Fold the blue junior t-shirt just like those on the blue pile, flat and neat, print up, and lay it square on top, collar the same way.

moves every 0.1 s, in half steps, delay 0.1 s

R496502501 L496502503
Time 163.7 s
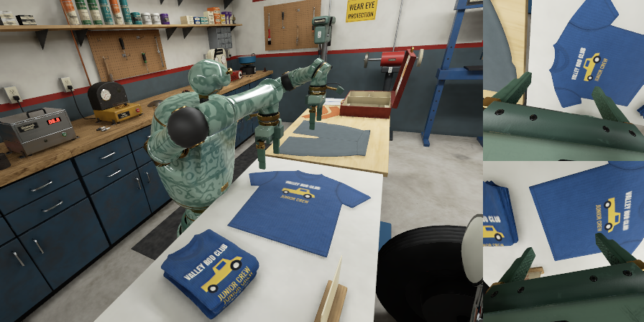C527 R517596435500600499548500588110e463543386 L573592504500600501453501412110e552554573

R496502501
R498504500500502500500 L498502500500502500500
R500508498500506500500 L498506500500506500500
R501510496500510500495 L500510500500508500495
R503514493500512500500 L502514500500512500500
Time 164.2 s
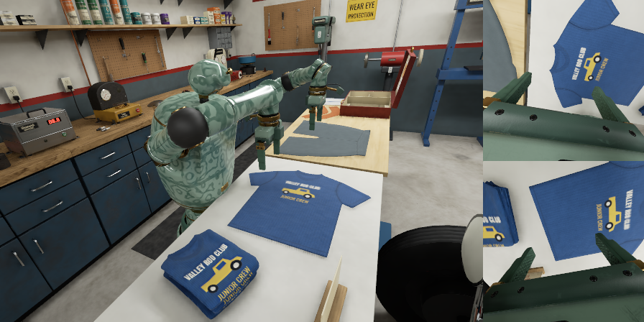C527 R517596435500600500550500587110e463543386 L574593504500600501451501413110e552555573

R504518491500514500497 L502518500500516498492
R506522489500518500500 L504522499500518498500
R507524486500520498496 L505526497500520500496
R509528484500524498500 L505528497500524500500
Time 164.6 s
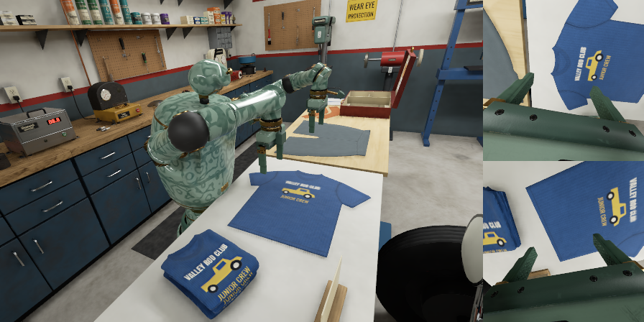C527 R519600432500600500559501581102e463546385 L575597503500600501441501419102e553558573

R509530482500526500495 L506532499500526500495
R510532480500528500500 L508534498498528500500
R512536479500530500495 L510538498498530500495
R514538477500532500500 L509540496500532498500
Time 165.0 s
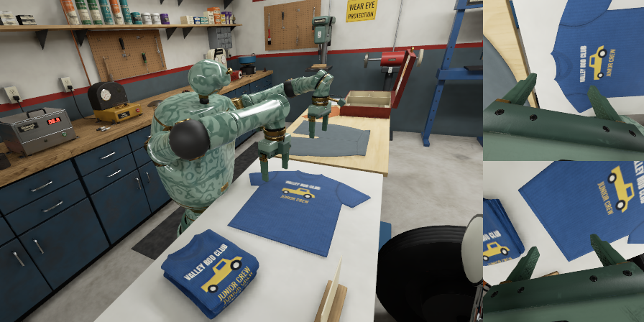C527 R521606428500600499574500568093e464550383 L577603502500600501427500432093e555564572

R513540475500534500495 L509542496500534498495
R513540475500536498500 L509542496500536500500
R515540474500536498494 L511544496500536500494
R515542474500538500500 L511544496500538498500
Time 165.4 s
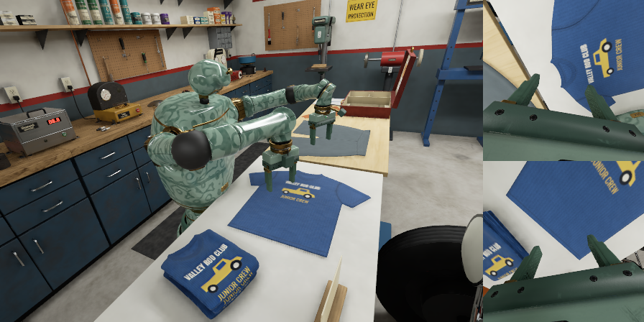C527 R525615422500600500589500547083e464555381 L580612501500600501412500453083e557571571

R515544474500538500495 L509544496500538498495
R515542472500536498500 L509544496500536500500
R515542472500536498495 L511546496500536500495e506554470
R515542474500536500500 L511544496500536498500
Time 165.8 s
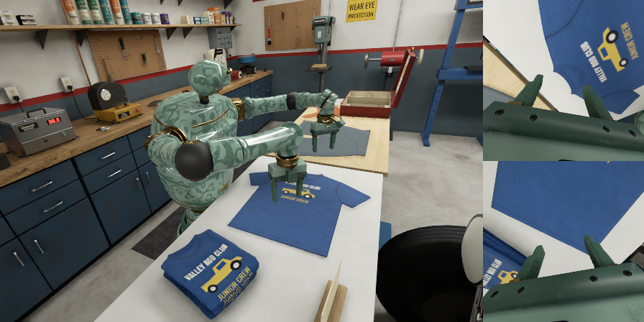C527 R529624416500600500598500520072e465561379 L583622500500600501402500480072e557580569

R514540477500536500495 L510544498498536498495
R512538477500534498500 L509540496498534500500
R512538477500534498496 L509538496500534500496
R512536477500532500500 L509536496500532498500
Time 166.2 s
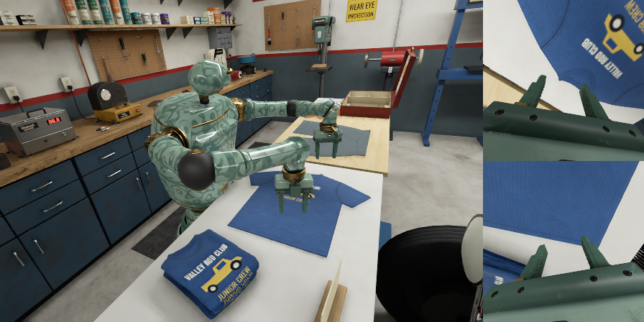C527 R532633410500600500600500493062e466567378 L586632499500600500400500507062e557589568

R512534479500528500496 L510536498500528498496
R510530482500526500500 L506532499500526498500
R507528484500524498500 L505528497500524500500
R505524487500522498500 L505526497500522500500
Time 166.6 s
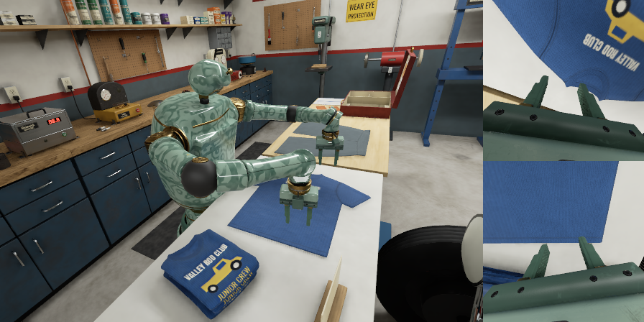C527 R536640405499600500595501470054e467572378 L588640498500600500404500530054e557595566

R505520487500518500497 L504522497500518498497
R504518489500516500500 L502518500500516498500
R503516493500512500500 L502514500500512500500
R501510496500508500500 L500510500500508500500
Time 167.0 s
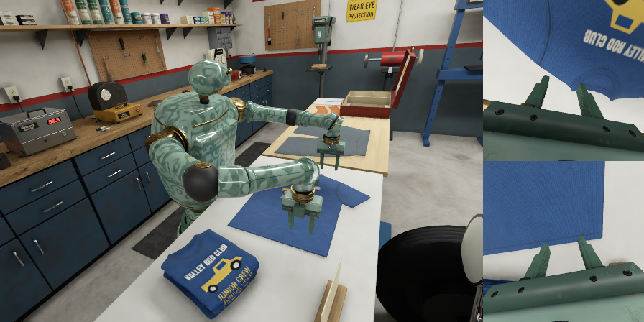C527 R537645402500600500590500456051e468575379 L589645498500600501410500543051e556599564

R500506498500506498500 L500506500498506498500
hold
hold
hold
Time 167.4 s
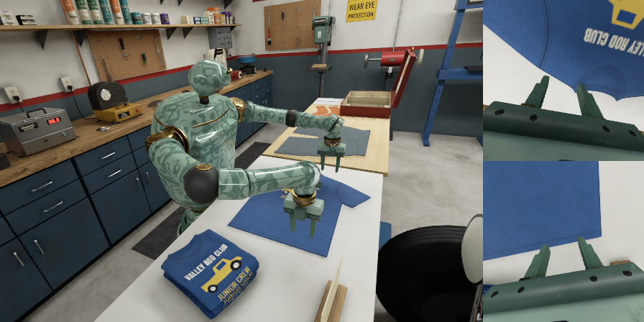C527 R538646401500600500588500452051e468576379 L590646497500600500412500548051e556600564

hold
R496502503 L496500503
R495502503 L495500503
hold
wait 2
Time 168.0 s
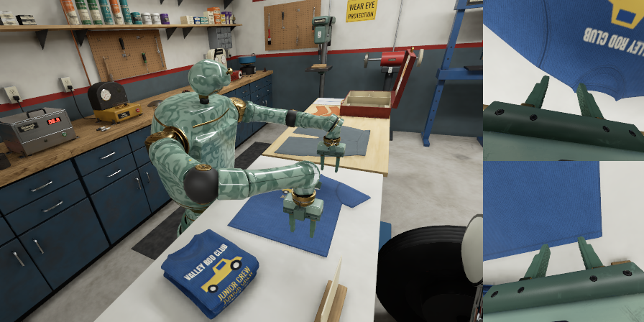C527 R538646401501600500588500452051e468576378 L590646498500600500412500548051e556600564

R496504501 L496502501
R496508501 L496506501
R496512501 L496510503
R498516500 L498514502
R498520498 L498520502
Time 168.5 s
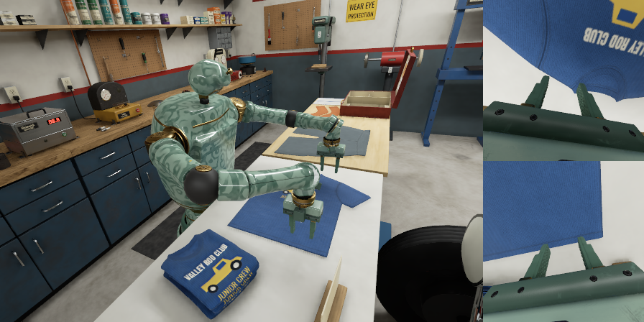C527 R538648401501600500588500452051e468577378 L590648498500600500412500548051e556601564

R498522498 L498522500
R498524498 L498522502
R498524498 L498522502
R498522498 L498520502
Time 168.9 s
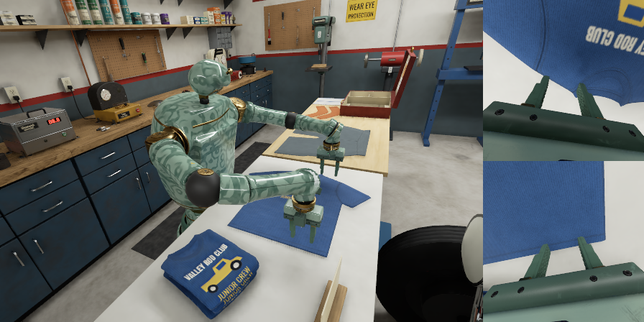C527 R538652401500600500588500452051e468580379 L590652498500600500412500548051e555603564

R498518498 L498516502
R498512500 L498512500
R498508500 L498508500
hold
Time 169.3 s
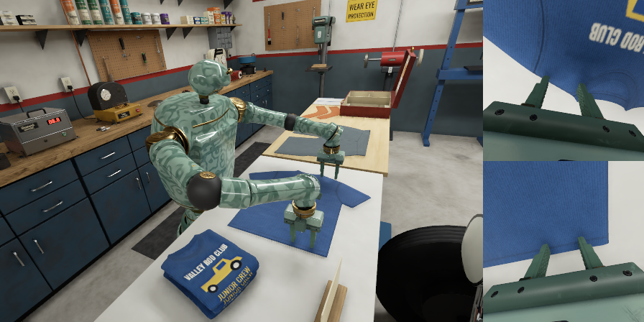C527 R538656400500600500588500452051e469582379 L590656498500600500412500548051e554605564

hold
hold
R496504503 L496504501
R496508501 L496508501
R496510501 L496508501
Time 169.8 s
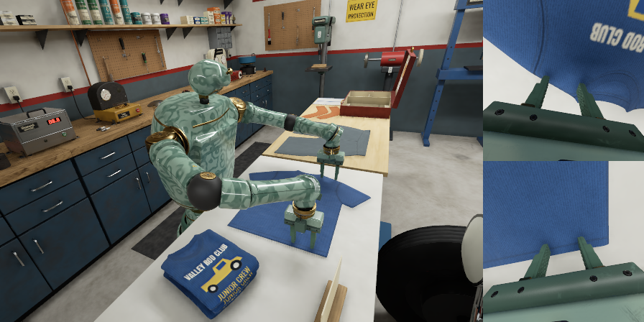C527 R538657400501600500588500452051e469582379 L590657498500600500412500548051e554606564

R496508501 L496508501
R496506503
L498502502
hold
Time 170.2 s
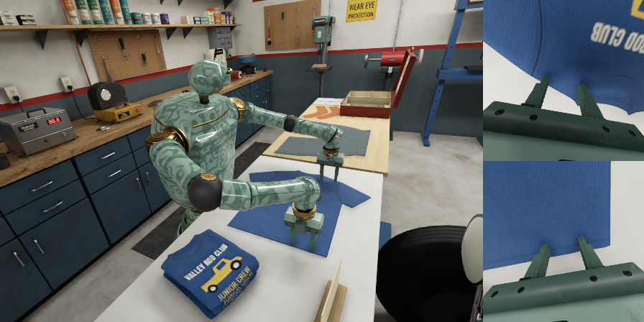C527 R538658400501600500588500452051e469583379 L590659498500600500412500548051e554607564

hold
L498500500
L496502499
L496504499
L496506499
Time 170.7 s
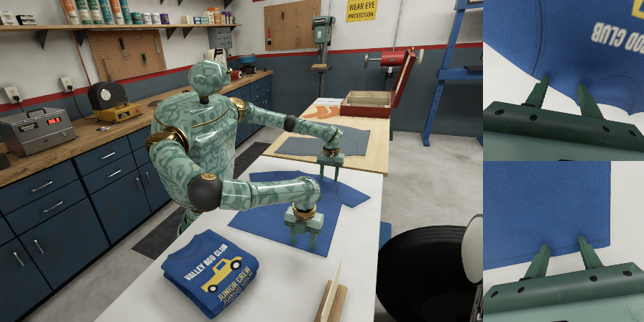C527 R538658400500600500588500452051e469583379 L590659498500600500412500548051e554607564

hold
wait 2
R496504503500500500495 L498504500500500500495
hold
hold
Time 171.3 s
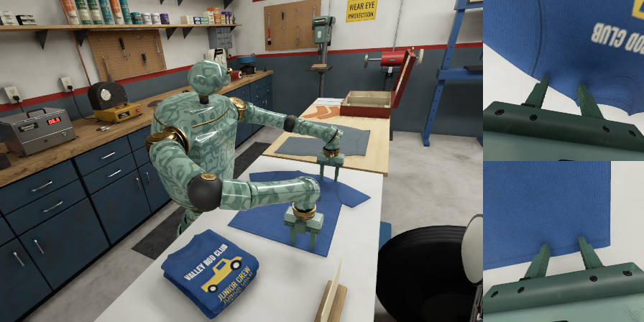C527 R538658400501600500588499452050e469583379 L590659498500600500412500548047e554607563

L496504501500500498497
hold
hold
hold
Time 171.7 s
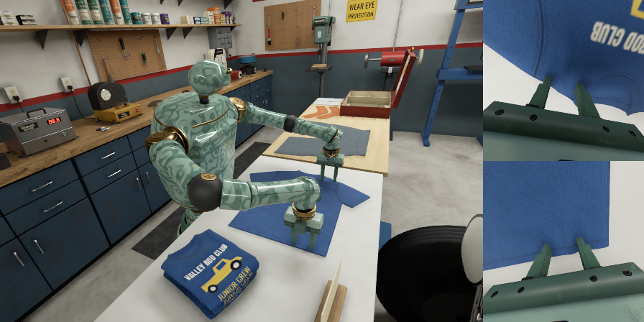C527 R538658400501600500588500452046e469583379 L590659497500600500412500548043e554607563

hold
hold
L498504500500498500503
hold
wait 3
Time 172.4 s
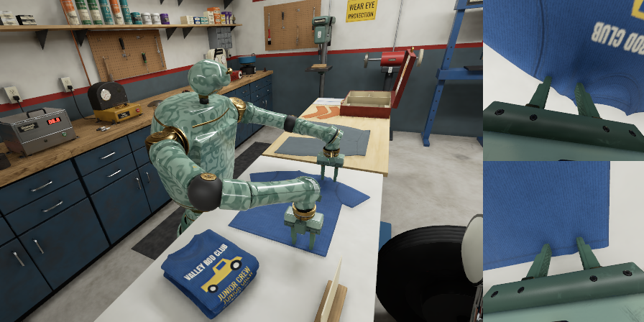C527 R538658400501600500588499452046e469583379 L590659497500600501412500547043e554607563

hold
L496504503498500500497
hold
hold
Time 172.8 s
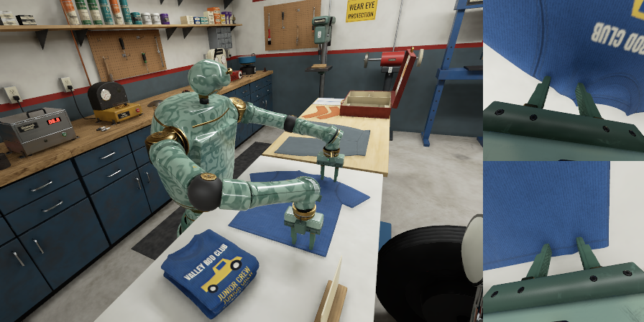C527 R538658400501600500588500452046e469583379 L590659497500600500412500547043e554607563

hold
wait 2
L498504502500500498503
hold
hold
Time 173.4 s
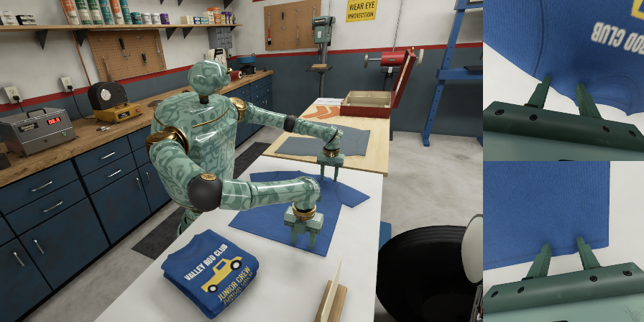C527 R538658400501600500588500452046e469583379 L590659497500600500412500547046e554607563

L496504501500500500497
hold
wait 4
L498504502500500500503
hold
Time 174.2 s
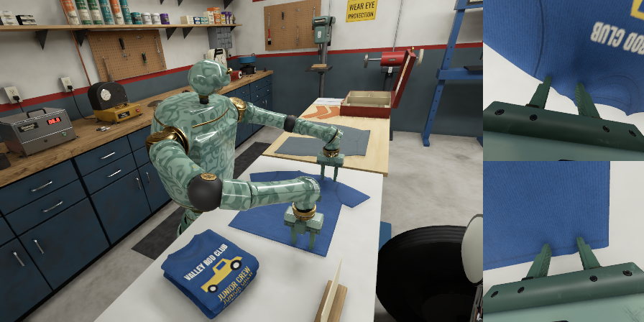C527 R538658400501600500588500452046e469583379 L590659497500600500412500547043e554607563

hold
L496504501500500498497
L496504501500500498490
hold
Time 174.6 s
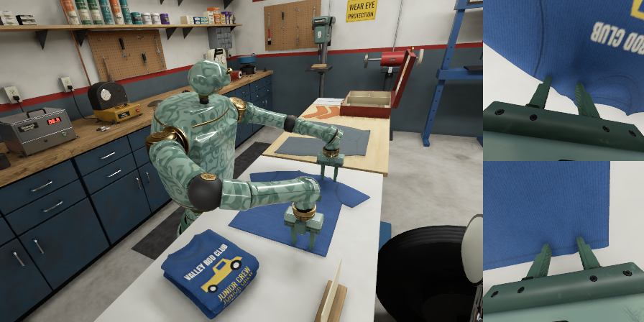C527 R538658400501600500588500452046e469583379 L590659497500600500412500548036e554607563

L498504502500500500510
hold
hold
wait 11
R496504501500500500495 L498504502500500500495
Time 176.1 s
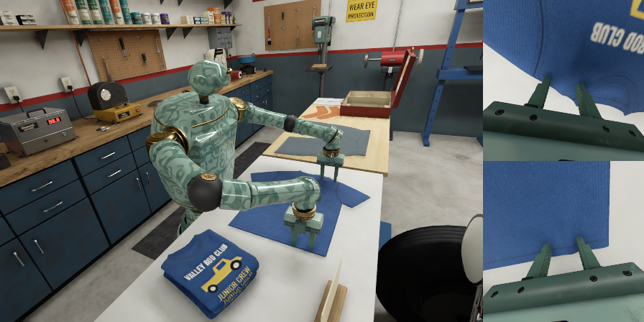C527 R538658400501600500588500452046e469583379 L590659497500600500412500548046e554607563

hold
hold
hold
R496504501500500502495 L496504503500500498495
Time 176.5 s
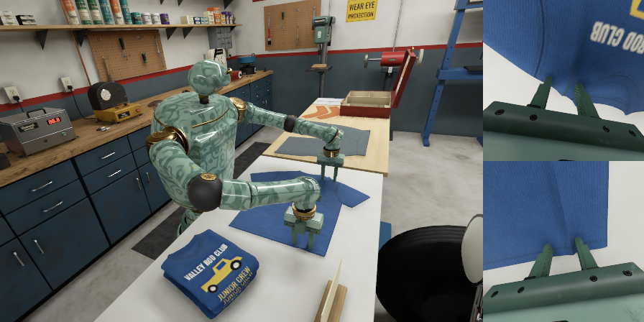C527 R538658400501600500588499452041e469583379 L590659497499600500412499548041e554607563

hold
L498504500
R496504503500500500496 L498504500500500500496
hold
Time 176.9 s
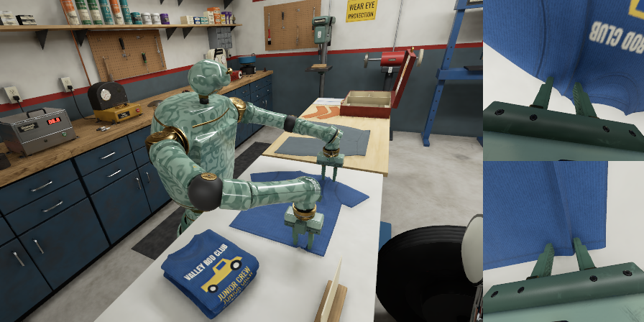C527 R538658400500600500588500452032e469583379 L590659497500600500412500548032e554607563

hold
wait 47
R496504501500500500495 L498504502500500500495
hold
hold
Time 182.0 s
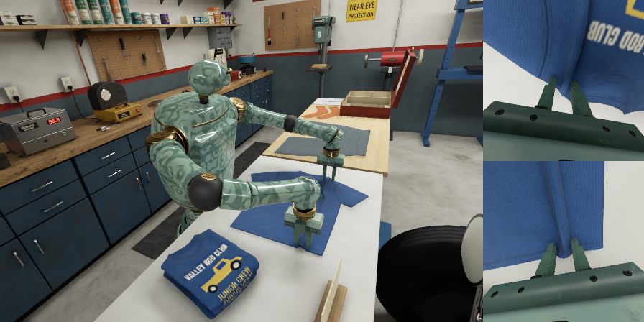C527 R538658400500600500588500452028e469583379 L590659497500600500412499548027e554607563

hold
R496504501500500500496 L496504503500500498496
hold
hold
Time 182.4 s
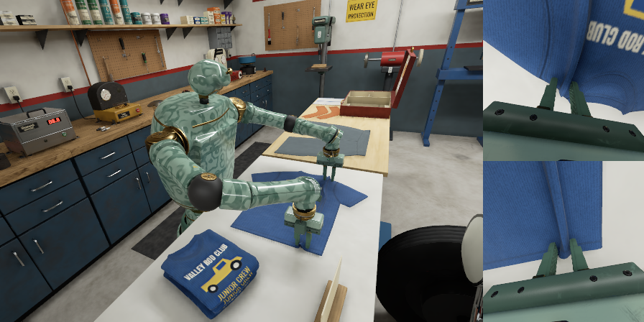C527 R538658400500600500588500452024e469583379 L590659497500600500412500548023e554607563

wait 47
R496504501500500500495 L498504502500500500495
hold
hold
hold
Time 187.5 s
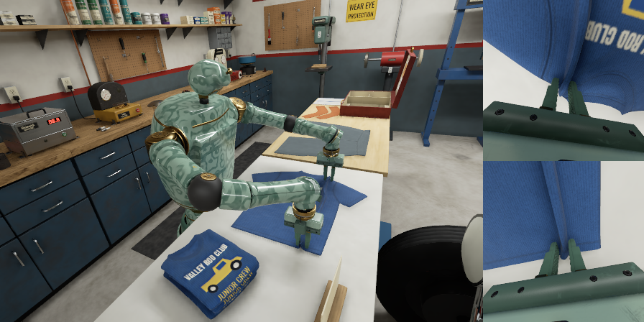C527 R538658400500600500588500452019e469583379 L590659497500600500412500548018e554607563

R496504503500500500495 L498504500500500500496
hold
L496504503500500500497
hold
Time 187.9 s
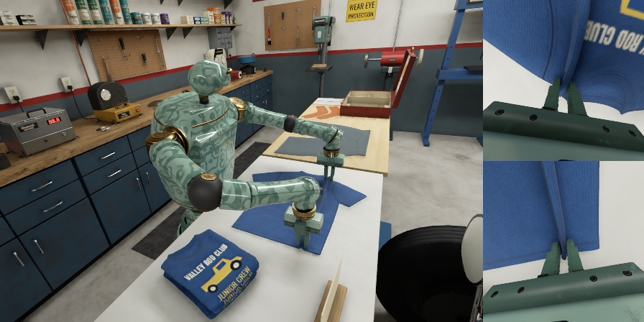C527 R538658400500600500588500452014e469583379 L590659497500600500412500548012e554607563

hold
R496504501500500500495 L498504502500500500497
hold
hold
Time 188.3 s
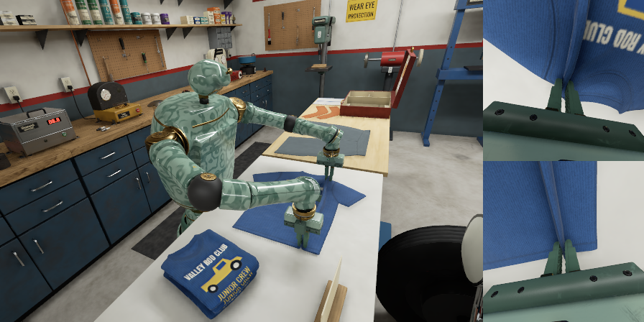C527 R538658400500600500588500452008e469583379 L590659497500600500412500548008e554607563

R496504501500500500495 L498504502500500498495
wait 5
L496502503
R496502503
R496500503 L496500501
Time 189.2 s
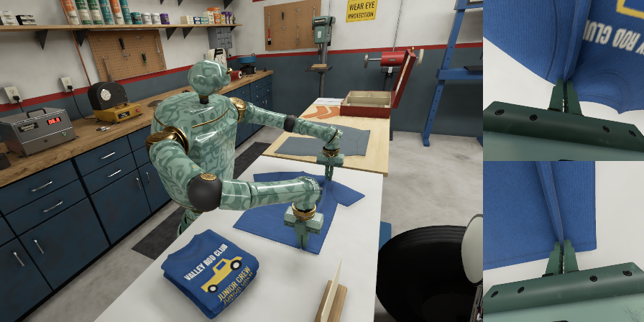C527 R538658400500600500588500452005e469583379 L590659497500600500412500548004e554607564

R496496501 L496496503
R495492503 L495492503
R493490504 L495490503e501508477
R491490504 L493488504
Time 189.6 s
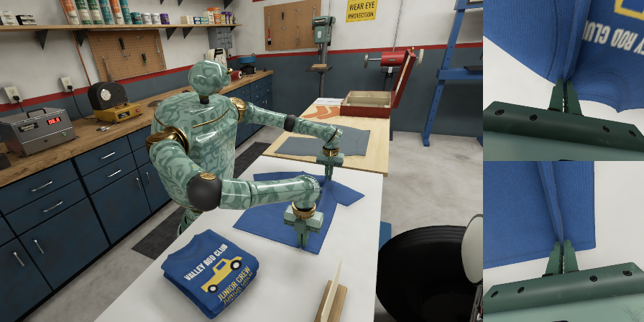C527 R538657400500600500588500453005e469582379 L589658498500600500412500548004e554606564

R489488504 L489488504
R489484506 L489484506
R487484507 L488482509
R485484507 L486482509
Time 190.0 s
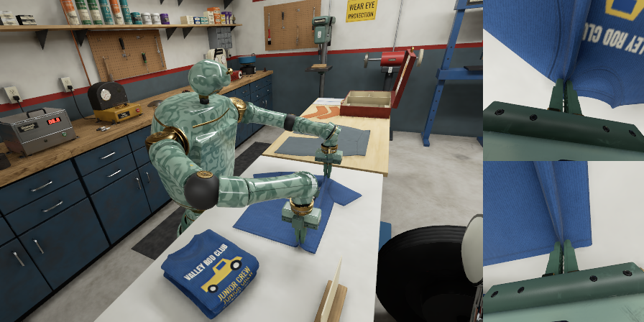C527 R536654401501600500588500452005e467581378 L588655498501600500412500548004e554606565

R483482508 L485480507
R483478508 L483478508
R481478508 L482478510
R480476510 L480476512
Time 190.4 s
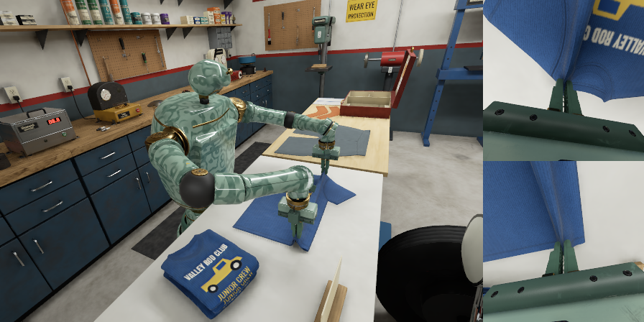C527 R534649402501600500588500452005e465578377 L585650500501600500412501548004e554603568

R480476512 L480474510
R478474511 L480474510
R476474511 L478474513500500502500
R476474511 L476474513
